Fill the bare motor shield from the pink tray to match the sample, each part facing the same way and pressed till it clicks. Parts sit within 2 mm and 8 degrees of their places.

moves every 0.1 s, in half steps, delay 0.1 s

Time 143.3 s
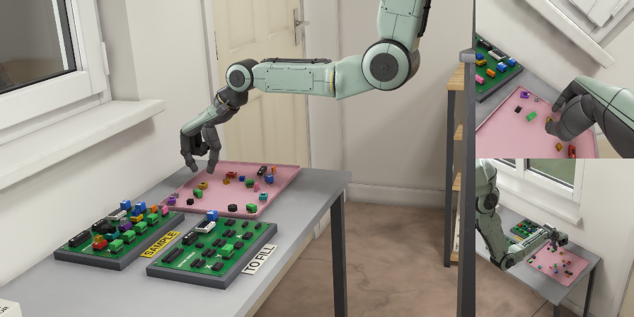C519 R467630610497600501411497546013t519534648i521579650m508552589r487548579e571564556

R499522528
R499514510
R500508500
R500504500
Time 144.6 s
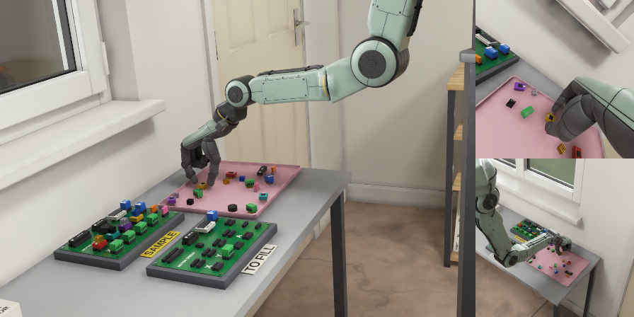C519 R466640612497600501412497547012t519534648i521579650m507552590r487548579e567563558

Rt500504500i500497500
R500502500t500504500i500496500
hold
Rt500504500i500496500
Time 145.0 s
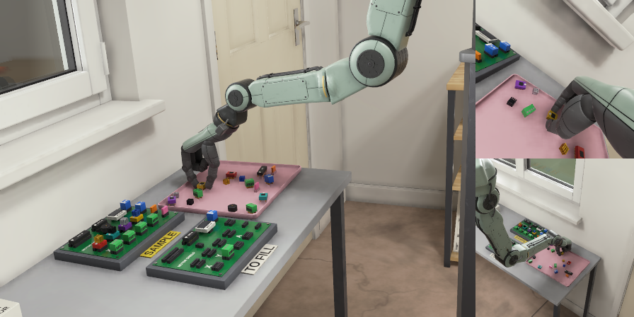C519 R466642612497600501412497547005t520539649i521575650m507552589r487548579e567563559

R502498500t500503499i500497499
R502492500t501509497i502492497m500500497r500500497
R500482496t501515495i502486495m501500496r500500496
R503472478t501516495i502485495
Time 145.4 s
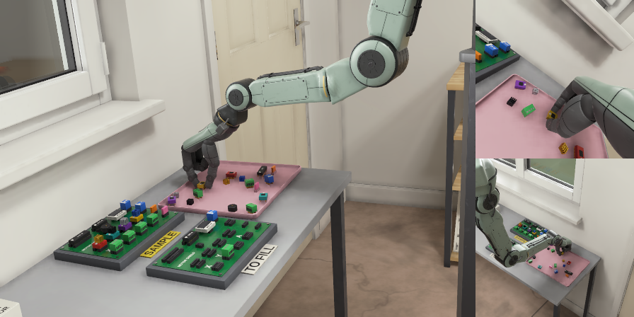C519 R466640612497600501412497547003t520541648i521574650m508552588r487548578e568563558

R510462454i502484495m500500496r500500497
R518452421t502516495m500500496r500500497
R523448393m500500496r500500497
R528462379m500500496r500501497
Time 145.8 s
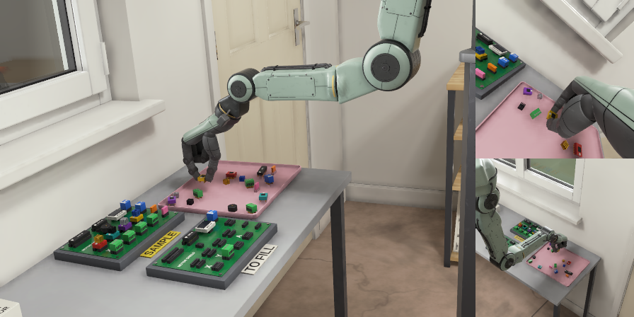C519 R469631599497600502412496547003t519541648i521573649m508552583r487548574e578565550

R528480377m500500496r500501497
R526492377
R526498377m500500497r500501497
R526502381498500500500
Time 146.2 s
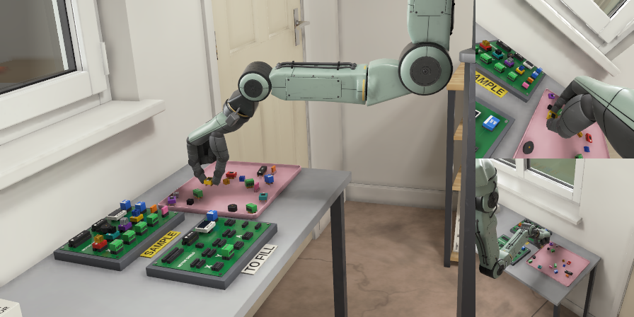C519 R475626572497600502412496547003t519541648i521573649m508553579r487549570e591566545

R526502385m500501498r500501498
R526502387
R526504387t503516495m500501499r500502499
R521510403
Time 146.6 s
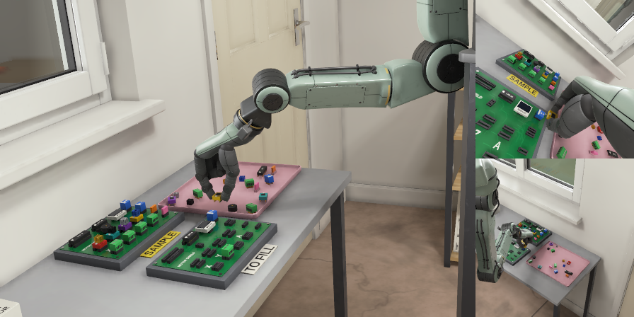C519 R481627547496600503412496548003t519541648i521573649m508554576r487551568e597565547

R516518423
R511526448
R503530476
R500526492
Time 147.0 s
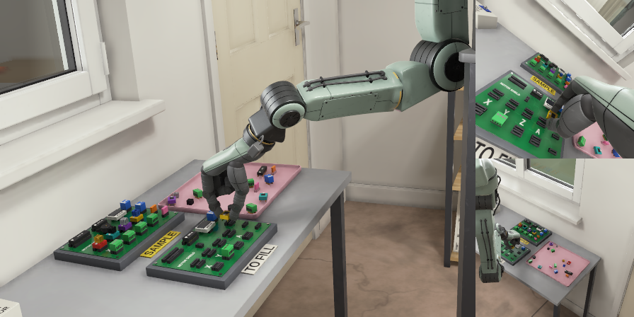C519 R484631533497600502412496547003t520541648i521573649m508554576r487552567e595565548

R500518498
R500510500
R500504500
hold
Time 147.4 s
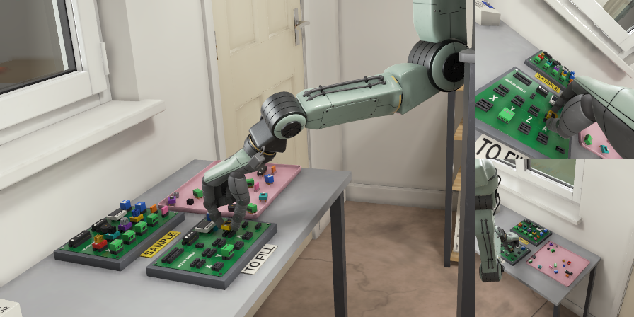C519 R484634532497600502412496547003t520541648i521573649m508554576r487552567e595565548

hold
R502502500500504500500
R502506502502506498500
R500508502
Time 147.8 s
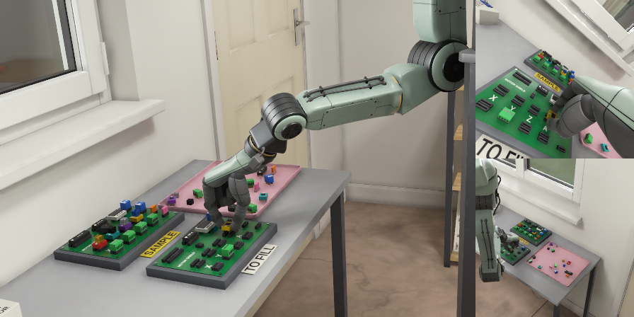C519 R484635533497600502413497549003t520541648i521573649m508554576r487552567e594566548

R500510500
R500510500
R502512500
R502516500
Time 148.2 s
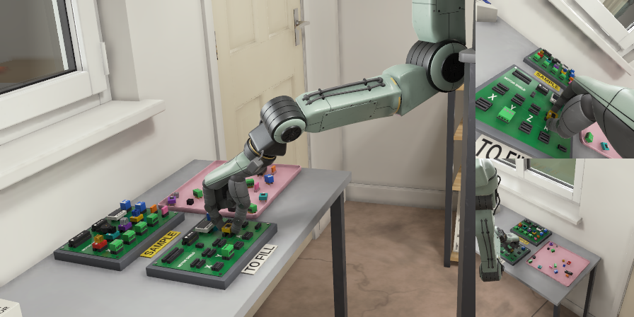C519 R484636532497600503413496550003t520541648i521573649m508554576r487552567e594565548

R502518500
R502520500
R504520502
R504518502
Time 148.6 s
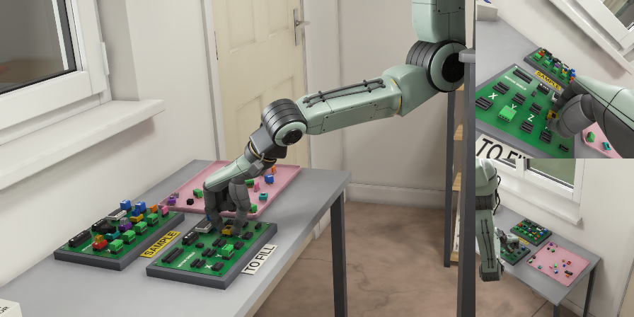C519 R484637532497600502413496550003t520541648i521573649m508554576r487552567e594565547

hold
hold
R502512500t500508498i501492498
R500506500t501500500i500499500
R500504500t500499500i500501500
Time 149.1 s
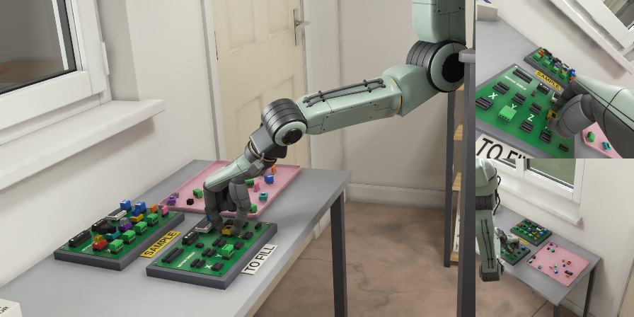C519 R484637532497600502413497550004t519541648i521574650m508554576r487552567e594566547

R500502500
R502500500t500499500i500501500
R500496500i500501500
R500490500t501499500
R502482504500504500500
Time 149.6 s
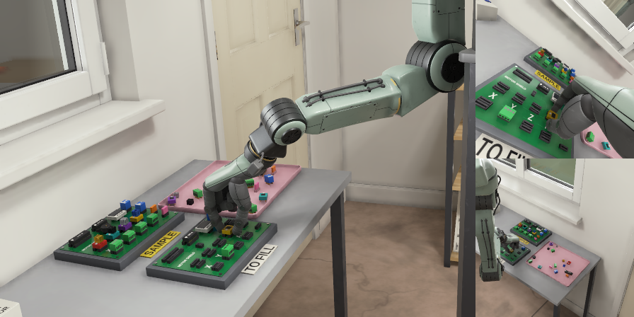C519 R484637532498600503413497550007t519539648i521576650m508554576r487552567e594566548

R507478518500514500500t500495500i499504500m500500501r500499501
R514478537500526500500t499493500i499506500m500499506r500498506
R525486563500544500500t499493500i499504500m500499505r500497508
R536496588500560500500i500502500m500499508r500497508
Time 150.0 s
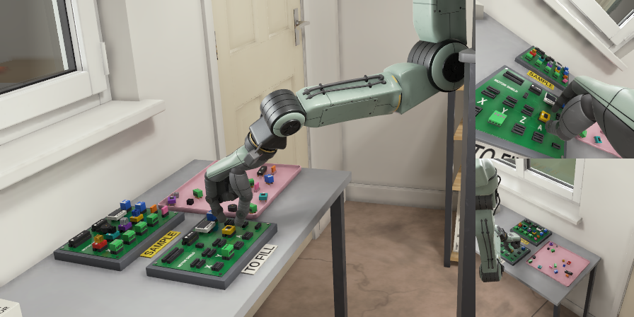C519 R486632538498600502422497562014t519533648i520581650m508553579r487550571e596565548

R539500598500568500500m500500505r500499506
R539500600502570500500m499501505r500500504
R539500600502572500500m499500503
R539500600502572498500m500500503
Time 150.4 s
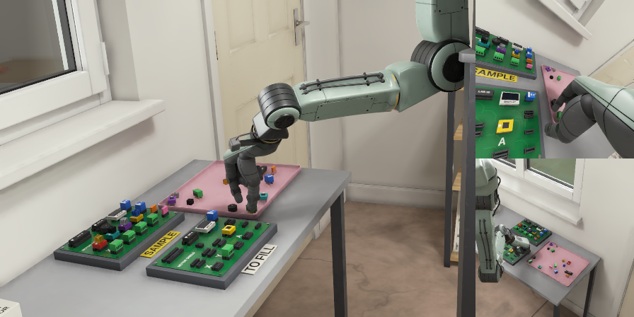C519 R495632560498600502462497592017t519531648i520582650m508553586r487549579e595565547

R539500598502568498500r500500501
R535502590502564498500m500500502
R526504569502550498500
R518508547502534498500
